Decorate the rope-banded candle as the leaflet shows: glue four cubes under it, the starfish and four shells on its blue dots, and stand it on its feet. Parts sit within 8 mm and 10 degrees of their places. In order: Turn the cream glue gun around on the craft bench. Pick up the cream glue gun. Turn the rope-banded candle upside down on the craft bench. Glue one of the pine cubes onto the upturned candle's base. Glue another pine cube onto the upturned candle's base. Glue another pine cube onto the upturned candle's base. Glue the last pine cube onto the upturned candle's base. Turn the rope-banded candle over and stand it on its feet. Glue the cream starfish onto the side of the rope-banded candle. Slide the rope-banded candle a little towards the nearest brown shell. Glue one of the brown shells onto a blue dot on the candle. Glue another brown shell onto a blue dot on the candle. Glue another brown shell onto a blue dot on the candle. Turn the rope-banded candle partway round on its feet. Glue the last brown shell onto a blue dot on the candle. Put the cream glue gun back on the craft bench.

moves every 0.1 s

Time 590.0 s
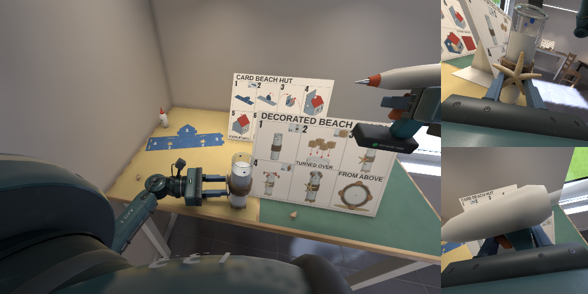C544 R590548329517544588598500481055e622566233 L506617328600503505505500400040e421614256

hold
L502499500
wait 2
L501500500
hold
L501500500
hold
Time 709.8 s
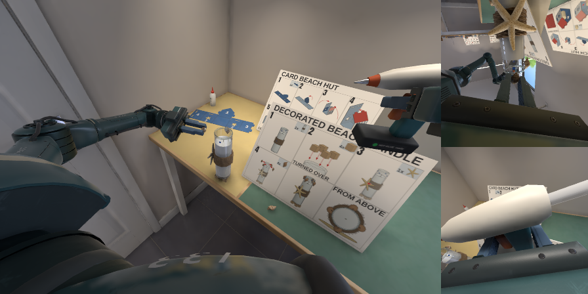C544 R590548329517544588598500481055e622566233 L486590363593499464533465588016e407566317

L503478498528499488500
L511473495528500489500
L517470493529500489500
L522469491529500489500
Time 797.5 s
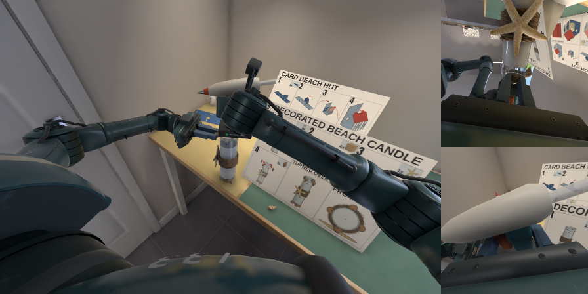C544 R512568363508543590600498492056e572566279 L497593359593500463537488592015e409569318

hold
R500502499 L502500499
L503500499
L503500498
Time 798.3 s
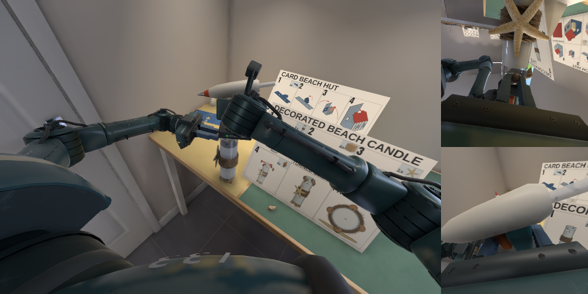C544 R512569363508543590600498492056e572567279 L499593358593500463537488592015e410569318

hold
hold
hold
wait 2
L501500499499500498500
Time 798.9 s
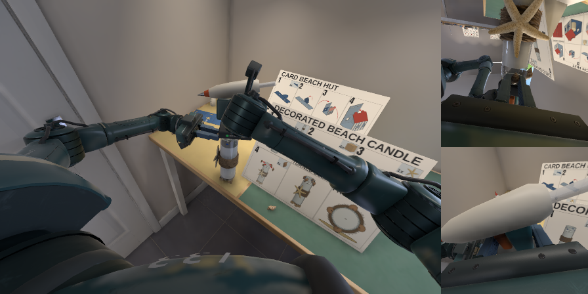C544 R512569363508543590600498492056e572567279 L499593358593500463537488592015e410569318

L501500499498500495500
L501500500497500494500
L502501500498500495500
L503501499499500497500
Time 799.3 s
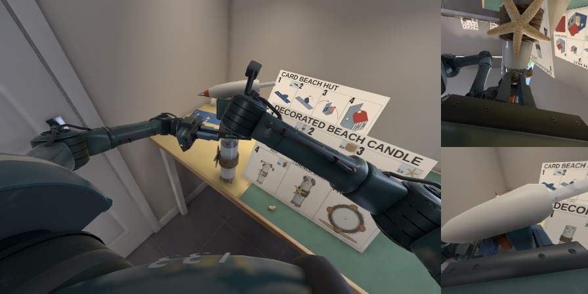C544 R512569363508544590600498492056e572567279 L500593358593492463536488593015e411571318

hold
L502500499
hold
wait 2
R500498500 L487497504
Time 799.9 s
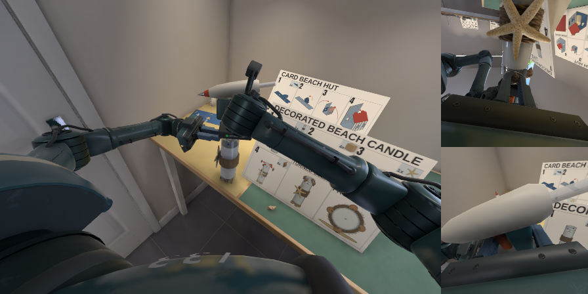C544 R512569363508544590600498492056e572567279 L500593358592491463536488593015e412572318

R500496500 L474492509
R500494500 L465481511
R499493500 L466471507
L471462503
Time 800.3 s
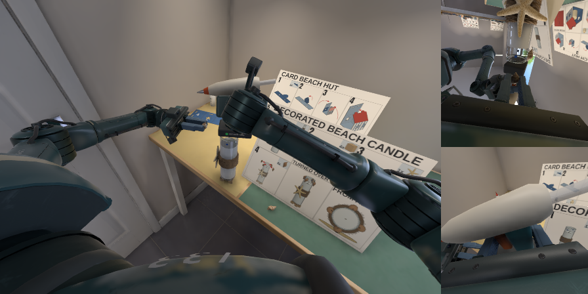C544 R512567363508544590600498492056e572566279 L486584361593491463536488593015e406567317

L478457499e480476493
L485454497
L489454495
L494461495
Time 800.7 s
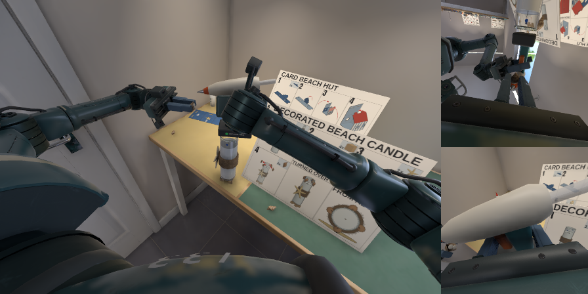C544 R512568363508544590600498492056e571566279 L480565360593491463536488593015e398558313

L497471497
L500484499
hold
hold
R500499499
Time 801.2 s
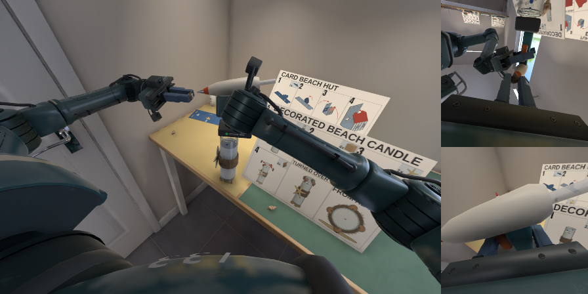C544 R512568363508544590600498492056e571566279 L479560359592491463536488593015e397555312

R500499499500500500505 L500499500500500499500
L501496499500500498500
L502493498499500497500
R500499500500500500508 L504492498499500497500
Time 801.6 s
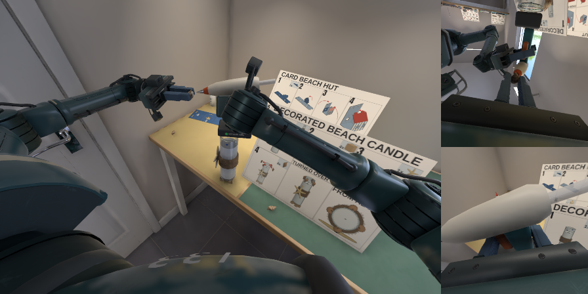C544 R512568363508544590600498492054e572566279 L480558359592488463536488593015e397556312

L505493497499500497500
L504496498
hold
hold
R500499499500500500490
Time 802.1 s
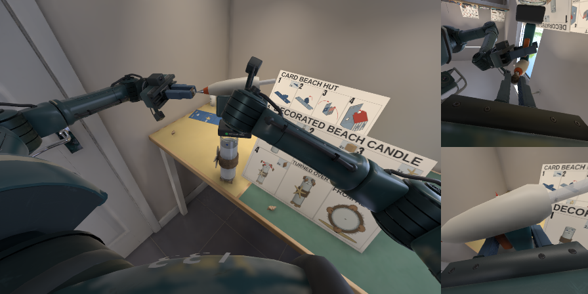C544 R512568363508544590600498492054e572566279 L481556359592486463535487593015e397556312

hold
hold
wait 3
R501500500500500500508
R502502500
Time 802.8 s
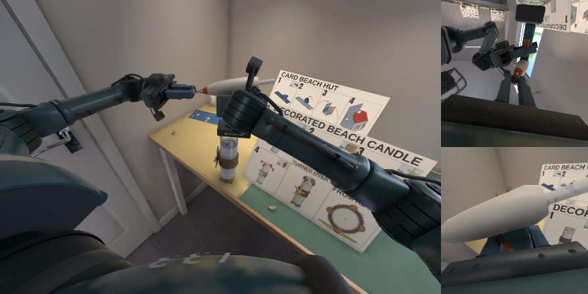C544 R512568363508544590600498492050e572566279 L481556359592486463535487593015e397556312

R502504500
R501503499500500501508
R500502499
R500502500500500500508
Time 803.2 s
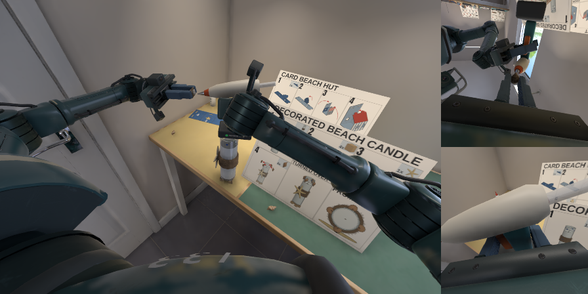C544 R513569363508544590600499492052e572567278 L481556359592486463535487593015e397556312

R500502500
R500502500500500500508
R500503499
R500499500500500500508
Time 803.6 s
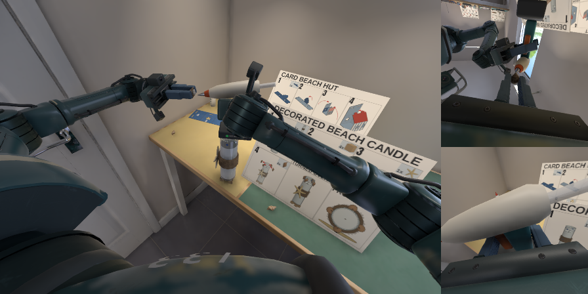C544 R513569363508543590600498492053e572567278 L481556359592486463535487593015e397556312

hold
R500499500500500500508
hold
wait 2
R501500500
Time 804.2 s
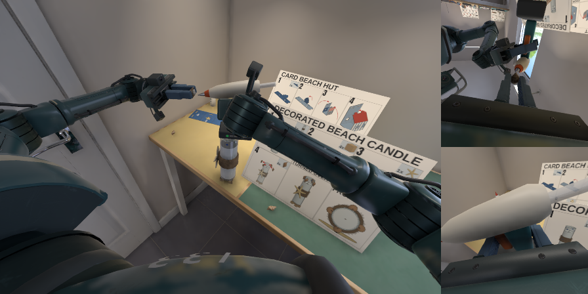C544 R513569363508543590600498492054e572567278 L481556359592486463535487593015e397556312

R501501500
R500501499
hold
R500501500
hold
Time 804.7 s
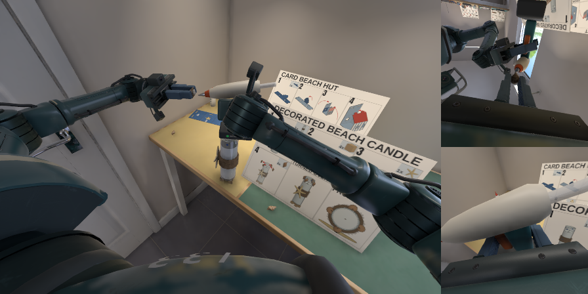C544 R513569363508543590600498492054e572567278 L481556359592486463535487593015e397556312

L500502500
L500514502
L500529504500500501500
L503541505
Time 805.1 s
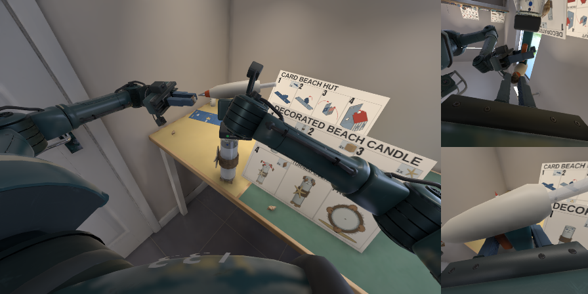C544 R513569363508543590600498492054e572567278 L481564360592487463535488593015e398558313

L507547505
L512548504
L516547503
L522544500
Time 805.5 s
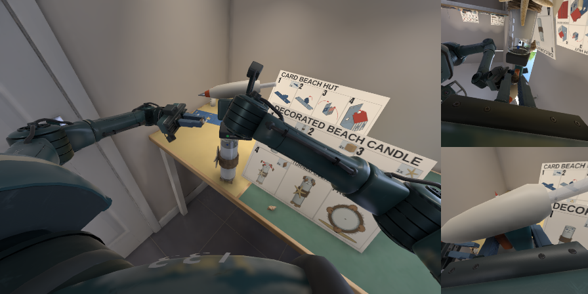C544 R513569363508543590600498492054e572567278 L487584361592486463536488593015e405567316

L527538497
L527525494
L522512493
L514504494
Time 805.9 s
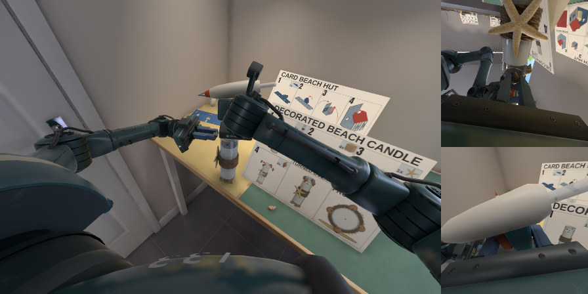C544 R513569363508543590600498492054e572567278 L497593359592486463535488593015e412573318

L508501497
L505500499
L504500499
L503500499
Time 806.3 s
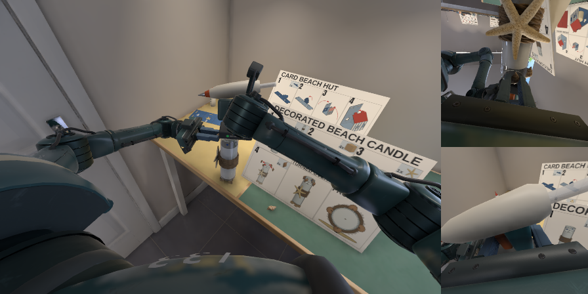C544 R513569363508543590600498492054e572567278 L499593358592487463535488593015e413573318

L502500499
R500501500499500500508
hold
R499501500500500501500
L501500500
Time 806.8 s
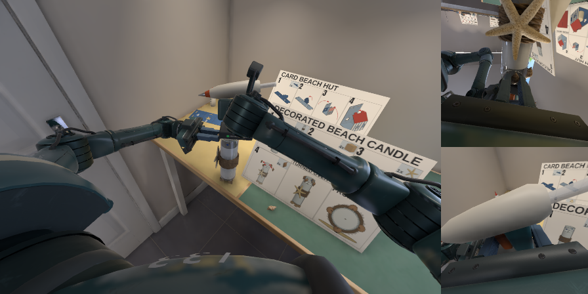C544 R513569363508543590600498492054e572567278 L499593358592487463535488593015e413574318

hold
hold
R499501500499500501508 L501500499
L502500499
R499501500500500501508
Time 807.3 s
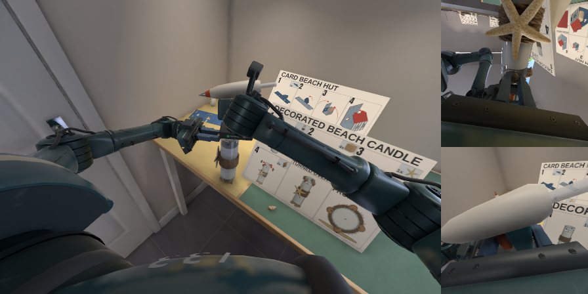C544 R513570363508544590600498492056e572567278 L500593358592487463535488593015e413573318

hold
hold
hold
hold
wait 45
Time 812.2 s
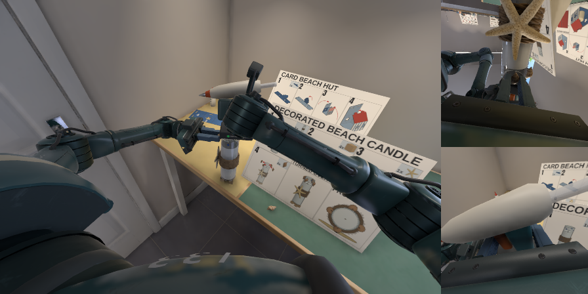C544 R513569363508543590600498492056e572567278 L500593358592487463535488593015e413574318

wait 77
R499501500
hold
hold
hold
hold
hold
hold
hold
hold
hold
hold
L501500500
hold
hold
hold
hold
hold
hold
hold
hold
hold
hold
hold
hold
hold
hold
hold
hold
hold
hold
hold
hold
hold
hold
hold
hold
hold
hold
hold
hold
hold
hold
hold
hold
hold
hold
hold
hold
hold
hold
hold
hold
hold
hold
R499498500
R499496500
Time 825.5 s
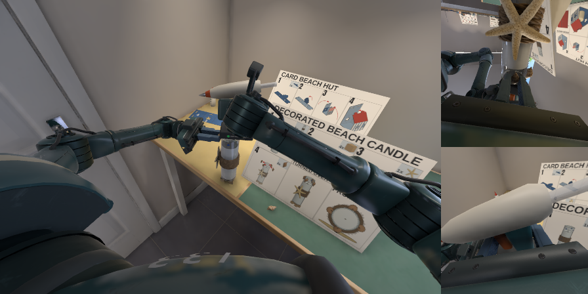C544 R513569363508544590600498492056e572567278 L500593358592487463535488593015e413574318

R499493500 L500500501
R500492500 L498500501
L496500501
L496500501
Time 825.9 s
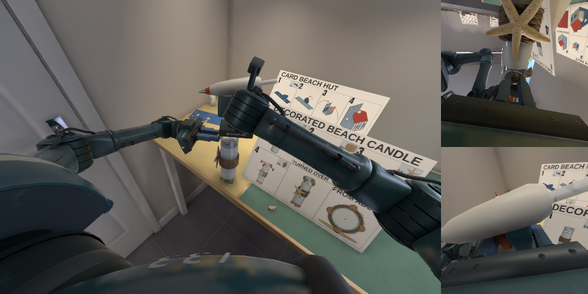C544 R513568363508544590600499492056e572566279 L499594358592487463535488593015e413574318

L496499502
L496499502
hold
hold
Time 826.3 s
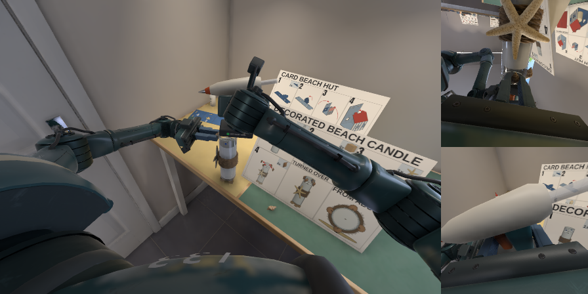C544 R513567363508544590600499492056e572566279 L498594358592487463535488593015e412573318

hold
R499487499 L502499499
R501475499 L503499498
R510466495500501500500 L504499498
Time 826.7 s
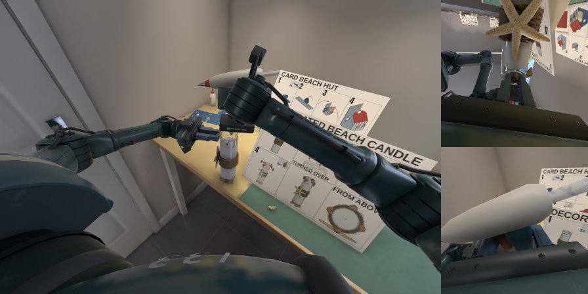C544 R513561363508544590600499492056e572563279 L499594358592487463535487593015e413573318

R522467489500502500500 L503499498500500500517
R537475483501502500500
R547486479501502500500 L501500499
R552494477500502500500
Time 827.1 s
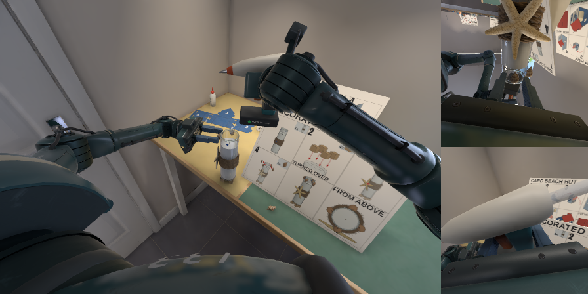C544 R529552356510543590599499489056e583560277 L500593358592487463535487593032e412573318

R552498476500502500500e541510475
R552500476500502500500e540512471
R552500476500502500500 L498500501
R553498476501503500500 L489500504
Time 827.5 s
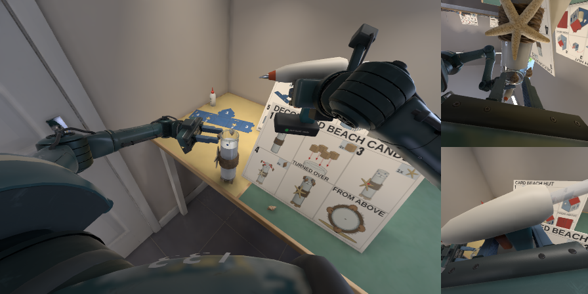C544 R551552346512543589599499486056e600564265 L499593358592487463535488593032e413573318

R552497476 L478500508
R551496477500502500500 L473501511505501504500
R551494477500502500500 L473504512512503508500
R551492477500503500500 L473509515518506512500
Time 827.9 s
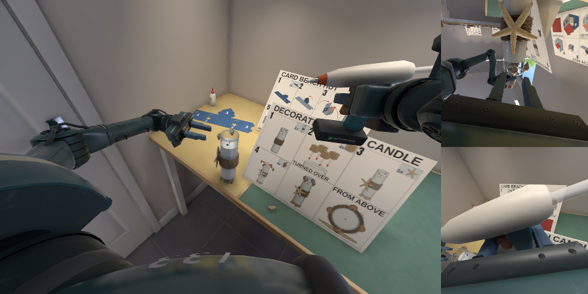C544 R573550336515542589599500484056e615564248 L488595363592498460539480590032e412571319

R548491478e523498459 L473513518522507515500
R539492482500502500500 L474516522525507517500
R528494487 L475518524525507517504
R514496493 L476520527525507517500
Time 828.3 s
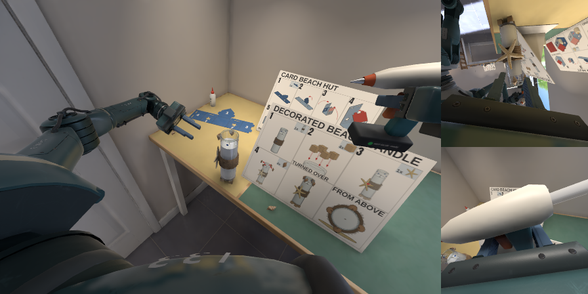C544 R589547329517542589598500481056e623563234 L477602373583535457555462574036e417565324

R505498498 L476521530525507518503
L477520531525507518500
L477519533525507517503
L476518534526507517500
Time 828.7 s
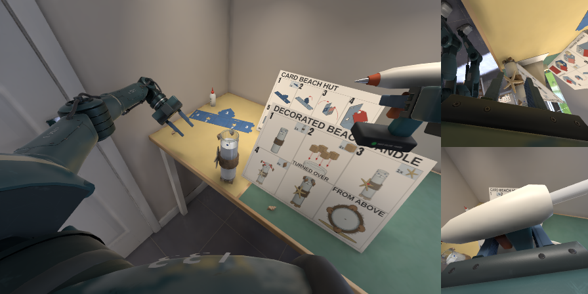C544 R589547329517542589598500481056e623562232 L467610386566568468572454552042e426559329

L474516535526507518503
L473515536526507518500
L472514537525507517503
L472513538525507517500
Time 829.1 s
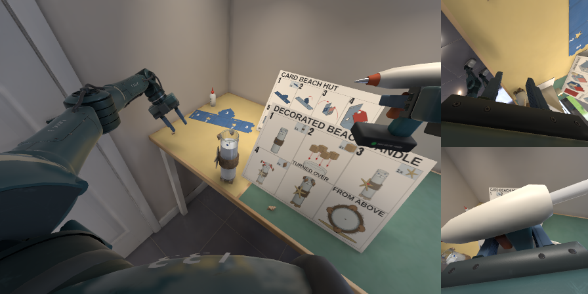C544 R589547329517542589598500481056e623562232 L455616401544589492587460527048e430555331

L472513537525507517500
L473513536526507517500
L473514534526507517500
L476516530526506518500
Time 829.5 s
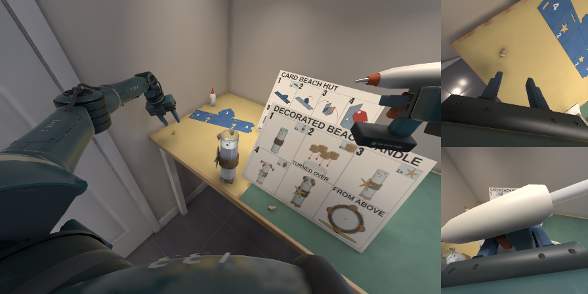C544 R589547329517542589598500481056e623562232 L444622416521595523597477505048e426554330

L480518526525506517503
L485522520524506516500e483503493
L490525513521506514500
L497526505513504508500
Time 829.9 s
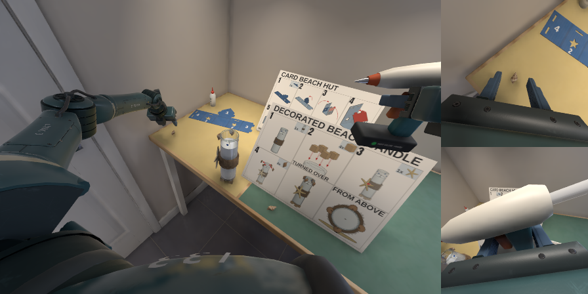C544 R589547329517542589598500481056e623562232 L439631423504586551600500493051e419556328

L499524501
L500515500
L500506499
hold
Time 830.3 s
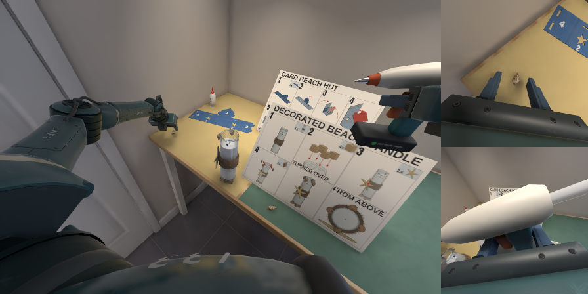C544 R589547329517542589598500481056e623562232 L439636423504585553600500492051e421559327

hold
L500500500
L501502501
L502504502
L503505502
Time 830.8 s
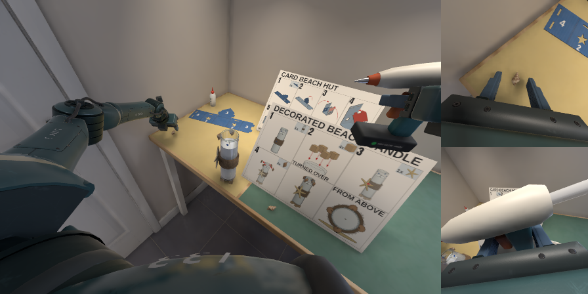C544 R589547329517542589598500481056e623562232 L439637424504585553600500493051e422560328

L502504502500501500481
L503505501
L502505501
L502505501
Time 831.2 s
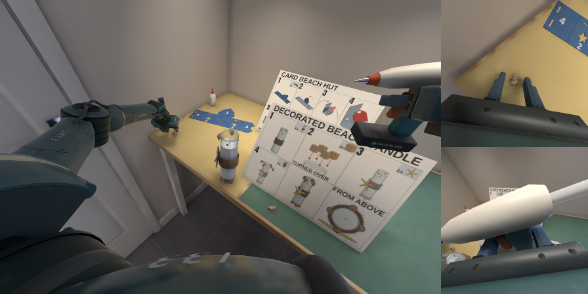C544 R589547329517542589598500481056e623562232 L440639424505585552600500492032e425562328

L500505501
L501505500
L500505500
L500505500
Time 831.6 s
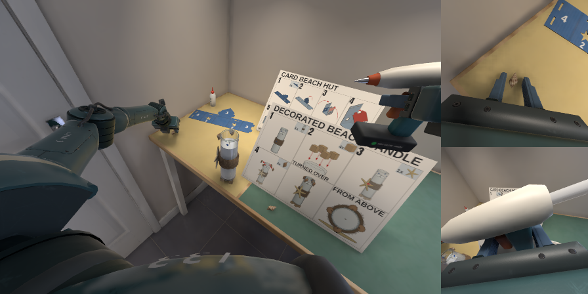C544 R589547329517542589598500481056e623562232 L440641425504585552600500492032e426564328

L499505500
L500505500
L500505500
L500506500
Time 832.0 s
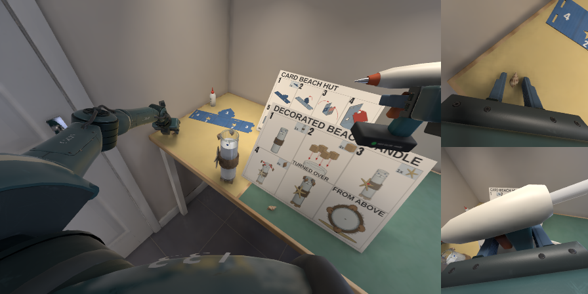C544 R589547329517542589598500481056e623562233 L440643425505585553600500492032e428565328

L500500500
hold
hold
hold
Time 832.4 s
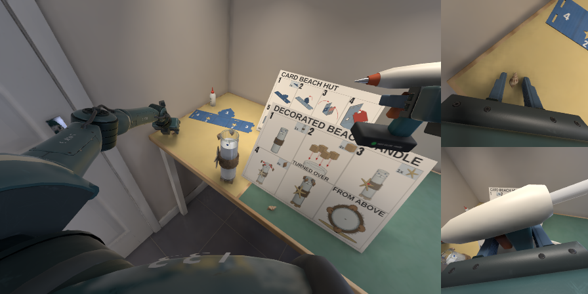C544 R589547329517542589598500481056e623562232 L440643425505585552600500492032e428565328

hold
hold
L500499500
L500498500
hold
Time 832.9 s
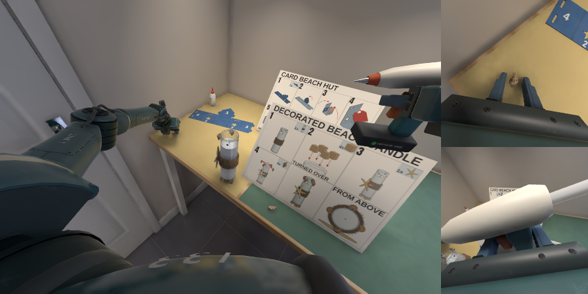C544 R589547329517542589598500481056e623562232 L440643425504585552600500492032e427565328

L500499500501500500480
hold
hold
hold
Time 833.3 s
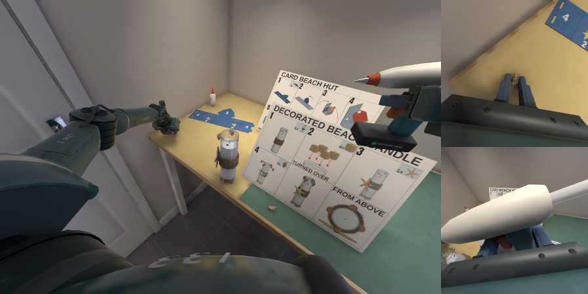C544 R589547329517542589598500481056e623562232 L440643425504585553600500492016e427564328

hold
hold
L500499500500500500496
hold
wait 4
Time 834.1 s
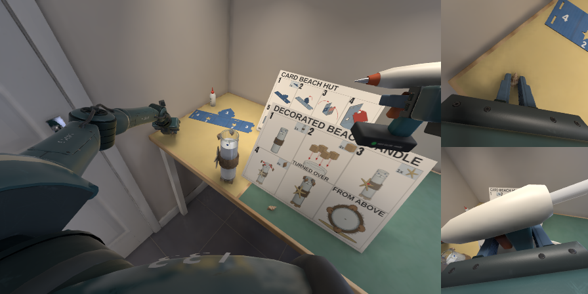C544 R589547329517542589598500481056e623562232 L441642425504585553600500492016e427564328

L500489500500501499500
L501476499500503498500
L508466494503510494500
L519462488506517490500
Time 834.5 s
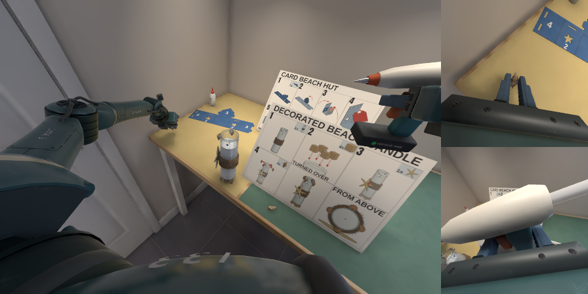C544 R589547329517542589598500481056e623562232 L443632423514583555598495482016e419559327

L529460480507520488500
L537460474507520488500
L541462470506519489500
L542464468505518490500
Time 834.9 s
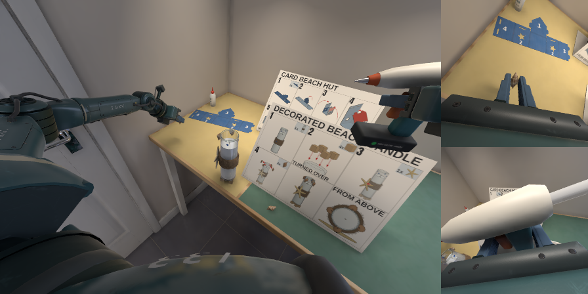C544 R589547329517542589598500481056e623562232 L458615412542573554588483455016e404553319

L542466468505517491500
L541468467505516491500
L542468466505515491500
L542468466505515491500
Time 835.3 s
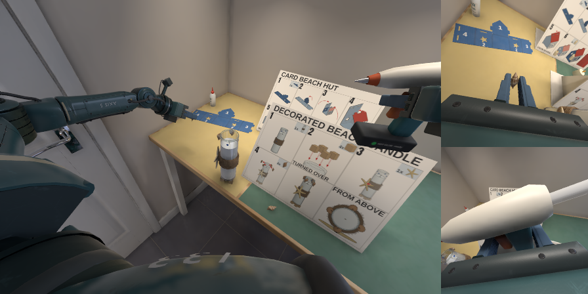C544 R589547329517542589598500481056e623562232 L475601398562562548573477435016e397551314

L541467466505515491500
L540467466505514492500
L539467466504514492500
L540467465504514492500e500495501
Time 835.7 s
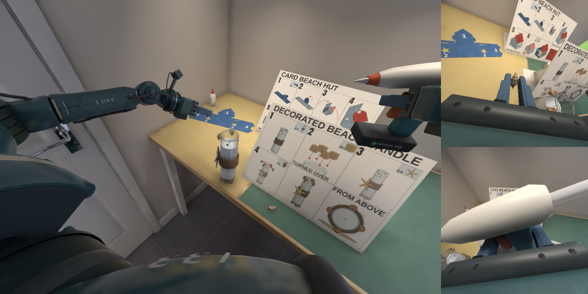C544 R589547329517542589598500481056e623562232 L492587384577551537555475420016e395550312

L540467465504514492500
L539465466505514492500
L538465466505515492500
L538464465505515491500
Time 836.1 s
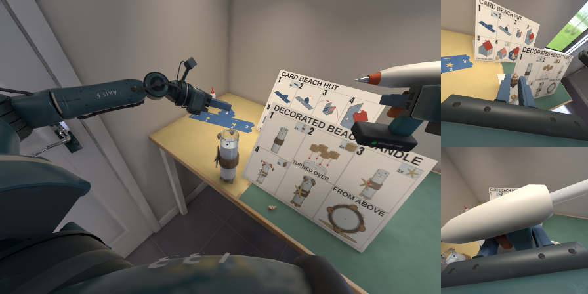C544 R589547329517542589598500481056e623562233 L508572369589539523534476409016e396548313

L537464465504514491500
L536465465504514492500
L537464465505515492500
L537464465506515491500
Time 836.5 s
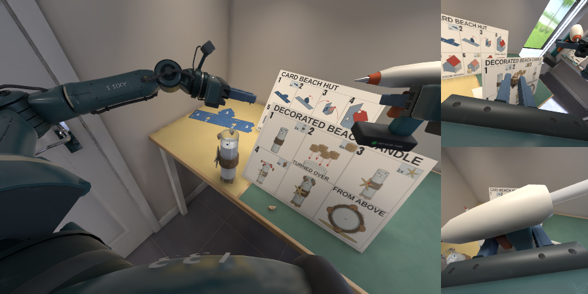C544 R589547329517542589598500481056e623562233 L523558354596527506512480403016e402550318

L537464466505516491500
L537465465505517490500
L538466465506517490500
L538468465507518489500
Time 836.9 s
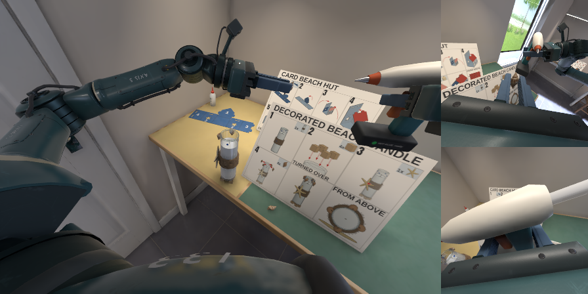C544 R589547329517542589598500481056e623562233 L539543339598514484485489402016e414553325

L539473467507520488500e546515517
L538481470506520488500
L532489478504514492500
L524497486502506496500
